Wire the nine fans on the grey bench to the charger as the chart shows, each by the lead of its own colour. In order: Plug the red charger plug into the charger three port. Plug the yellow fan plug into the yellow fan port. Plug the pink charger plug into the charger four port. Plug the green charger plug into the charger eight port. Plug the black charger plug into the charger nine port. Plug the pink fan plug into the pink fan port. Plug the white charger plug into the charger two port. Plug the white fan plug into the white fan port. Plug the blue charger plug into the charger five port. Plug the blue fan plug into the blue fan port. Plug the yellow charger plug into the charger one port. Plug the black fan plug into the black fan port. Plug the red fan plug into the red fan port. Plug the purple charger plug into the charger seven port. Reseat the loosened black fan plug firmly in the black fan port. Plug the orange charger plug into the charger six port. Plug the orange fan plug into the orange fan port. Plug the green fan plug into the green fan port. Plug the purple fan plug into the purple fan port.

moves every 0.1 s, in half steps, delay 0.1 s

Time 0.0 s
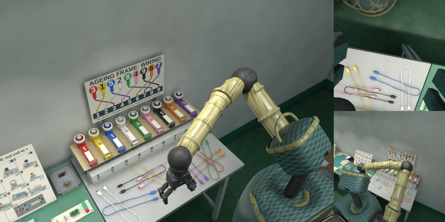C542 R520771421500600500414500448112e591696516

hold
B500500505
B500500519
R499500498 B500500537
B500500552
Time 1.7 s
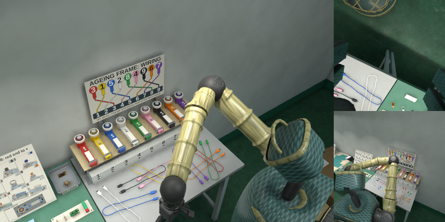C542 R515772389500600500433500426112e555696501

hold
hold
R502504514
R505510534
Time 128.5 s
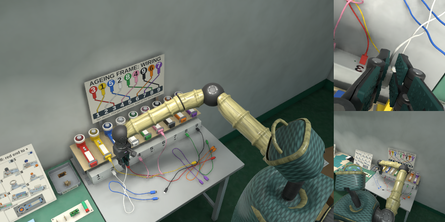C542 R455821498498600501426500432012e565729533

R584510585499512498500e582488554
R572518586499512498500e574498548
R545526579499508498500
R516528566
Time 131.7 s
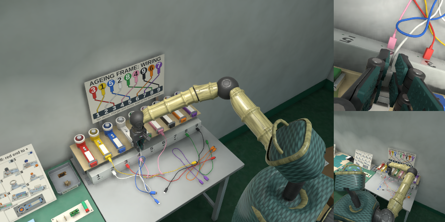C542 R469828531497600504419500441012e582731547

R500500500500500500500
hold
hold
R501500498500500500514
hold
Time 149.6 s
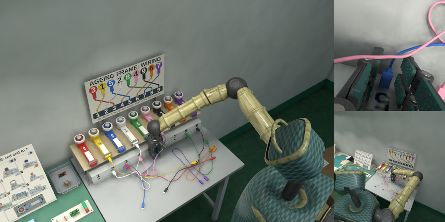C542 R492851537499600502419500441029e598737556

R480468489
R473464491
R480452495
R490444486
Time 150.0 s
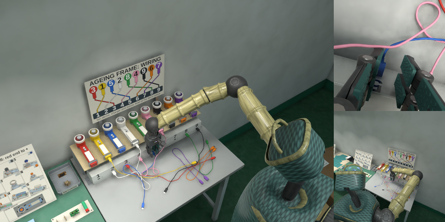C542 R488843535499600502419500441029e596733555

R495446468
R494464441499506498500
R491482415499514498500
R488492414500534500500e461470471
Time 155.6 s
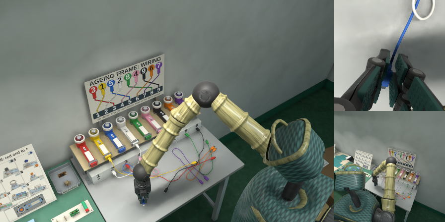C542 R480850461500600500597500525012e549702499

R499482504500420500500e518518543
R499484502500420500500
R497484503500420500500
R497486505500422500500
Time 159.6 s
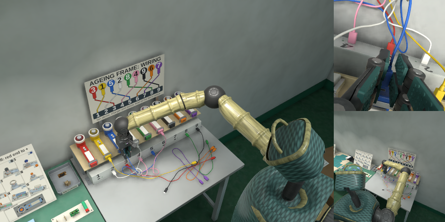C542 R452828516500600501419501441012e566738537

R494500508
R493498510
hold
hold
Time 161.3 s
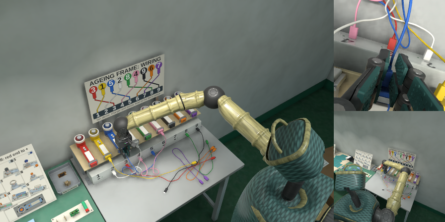C542 R451828518499600503419501441012e566738537

hold
R501498498500500500514
hold
hold
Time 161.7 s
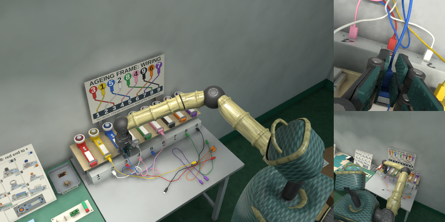C542 R451828518499600503419501441016e566738537

hold
R501492496
R506478490
R522470490
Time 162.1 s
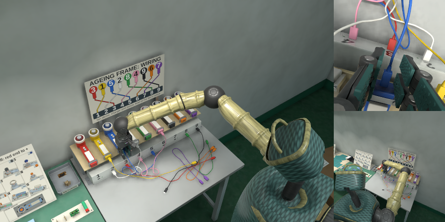C542 R452827517499600503419501441026e566737537

R542474493
R565486503498510501500
R586498511498528499500
R602506517498544499500e578466541
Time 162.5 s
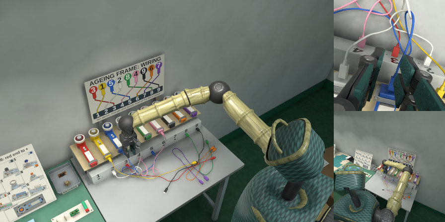C542 R463822516499600503416500446026e578731544

R609508517498560499500e584464539
R609508517498568499500
R612512521498570499500
R612514521498570499509
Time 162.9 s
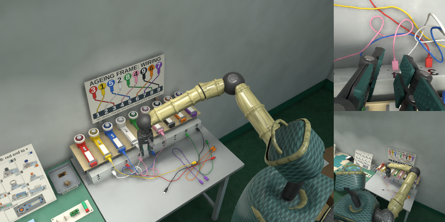C542 R483824520500600502402500482026e592725550

R614512520498572499500
R613510518498572499514
R611510519498572501500
R612512521499572498508
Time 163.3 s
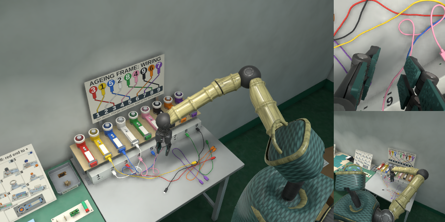C542 R508827524500600501406500535043e612720557

R609514519499570498500
R605524519498566499508
R594538517498560501500
R574554513500546500506
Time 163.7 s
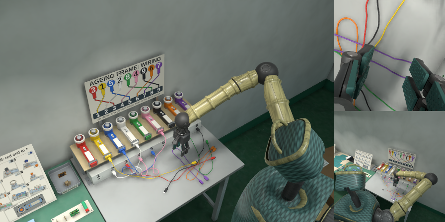C542 R534831529499600499441500581060e638718561

R548566507499526498500
R526560503499510498500e505532511
R511544501
R504526499
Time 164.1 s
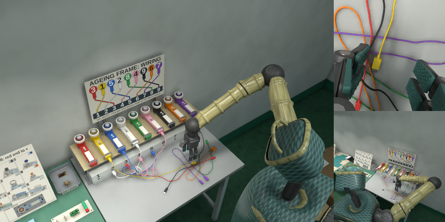C542 R544843531499600499457500590066e641723563

hold
R499500498
hold
hold
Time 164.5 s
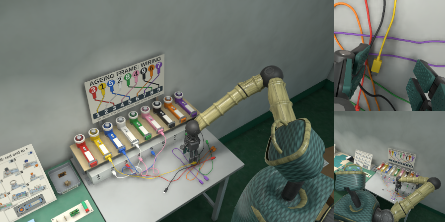C542 R544847531500600499457500590066e641724564

R500512500501500502463
R502526499499500504500
R509536493498500507500
R514536490496500507500
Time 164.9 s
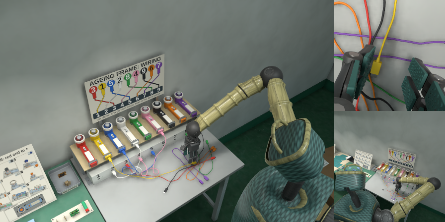C542 R545850531498600499457500590029e641727564

R517528485496500507500
R518520483
R511516489
R503514495
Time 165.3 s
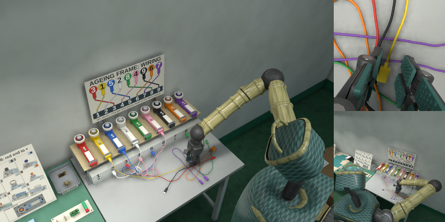C542 R548856528494600497457500590029e644730565

R500510500
hold
hold
R500504500500500500471
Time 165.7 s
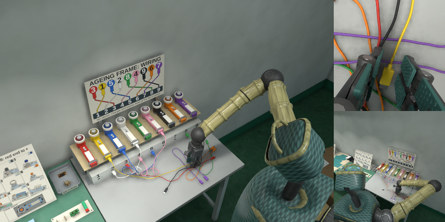C542 R548858528493600496457500590029e644731565

hold
hold
hold
hold
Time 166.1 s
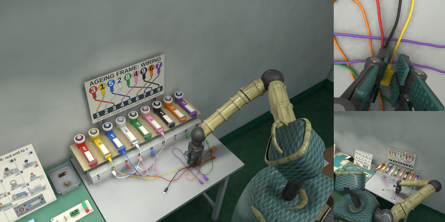C542 R548858527494600496457501590015e644731566

hold
R495490505
R488480510
R483472513
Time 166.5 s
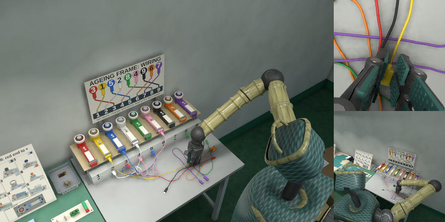C542 R548857528493600496457500590015e644731565

R479466514
R477462500
R478462479500496500500
R465470456502488499500
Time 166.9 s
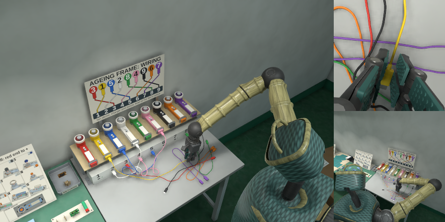C542 R543848528493600496456500590015e642726564

R451480437502480499500e435488491
R439488422502470499500
R432492413500462500500
R429492410499456498500
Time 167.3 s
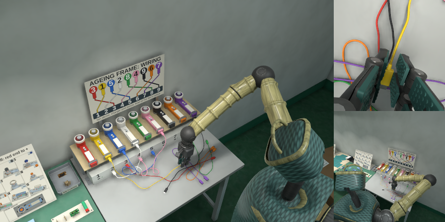C542 R530845512495600496437499578015e623723561

R429494408499456498500
R429496408502456499500
R429496408502456501500
R429494410500456500500
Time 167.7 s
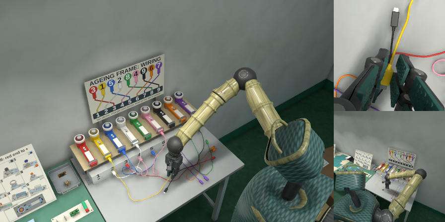C542 R514844492497600497415500552015e599722553

R428494412500454500500
R418496421502454501500e407520455
R410498432502456501500
R401498449500456500500
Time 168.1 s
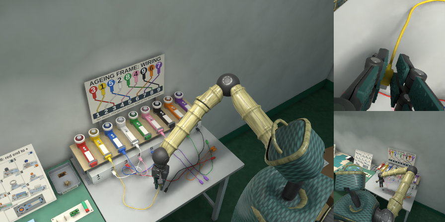C542 R496843474499600497402500519015e578726542

R393500466501456502500
R389502483502458501500
R389502496502456501500
R386502509503456503500
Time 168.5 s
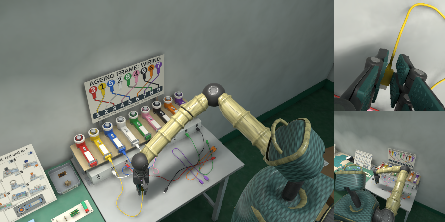C542 R475843469501600498401501489015e565732534

R385504518503456503500
R387506519503456503500
R387504519503458503500
R389508525503464503500
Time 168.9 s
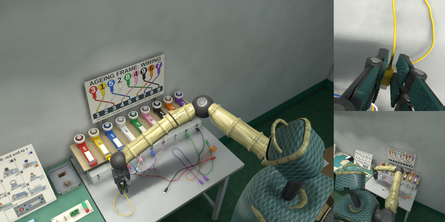C542 R450844471501600498410500457015e552742524

R394514530503472503500
R417524536503486503500
R438528538503496503500
R462524534
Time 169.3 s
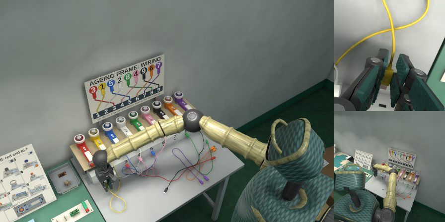C542 R429848478501600499419500442015e540754511

R482518526
R494508516
R500502506501500502500
R501500502
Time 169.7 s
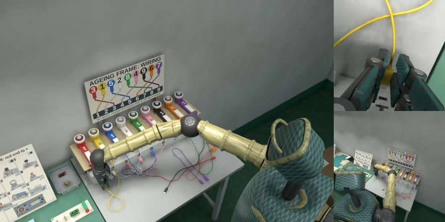C542 R425851482499600500419499441015e538759507

hold
R498500501
R493500504499500498500
R489498505498500494500
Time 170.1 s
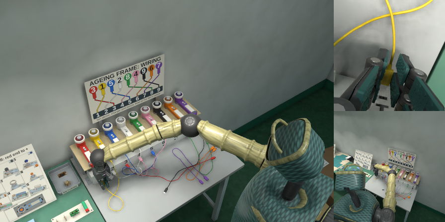C542 R425851482499600500419499441015e538759507

R487498506
R487498506499500496500
R491498507
R493498506502500499500
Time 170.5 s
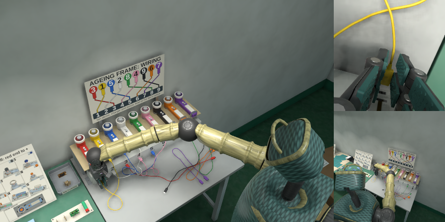C542 R422851483503600498419501441015e535762503

R494498508
R494498508
R494500510
R494500510
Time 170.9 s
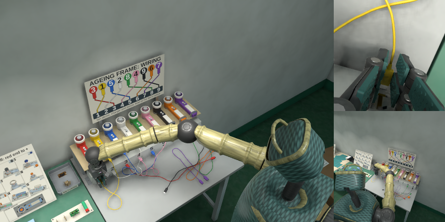C542 R421851485504600499419502441015e534763501

R494500510
hold
hold
hold
R491500513
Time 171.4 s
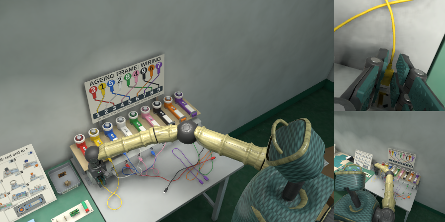C542 R421851485504600498419502441015e534764500

R488500516
R486502518503500503500
R487502520
R488504518508500508500
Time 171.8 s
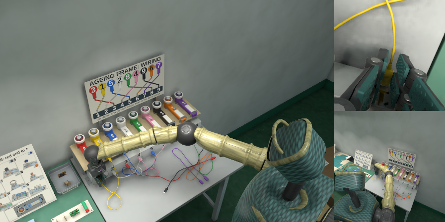C542 R420851486504600498419502441015e533765499

R491504513511500509500
R493502510
R494502508503500503500
R497500503501500502500
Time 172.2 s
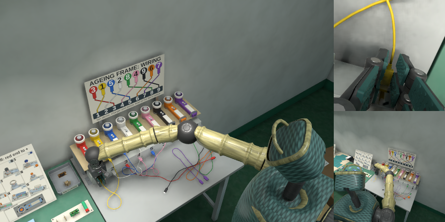C542 R420851486502600501419502441015e534763500

R500500500
R500500500500500500500
hold
hold
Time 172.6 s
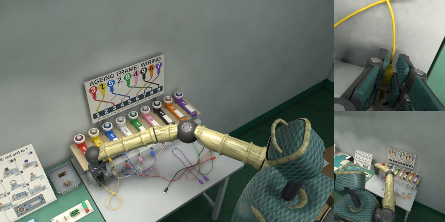C542 R420851486502600501419502441015e534763501

R500500500500500500514
hold
hold
hold
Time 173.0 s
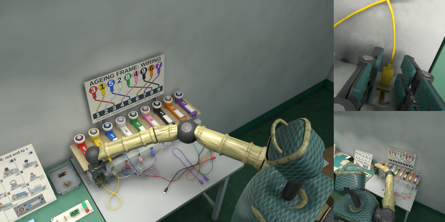C542 R420851486502600501419502441029e534763500

R501498498
R505484495
R508468492
R517448485
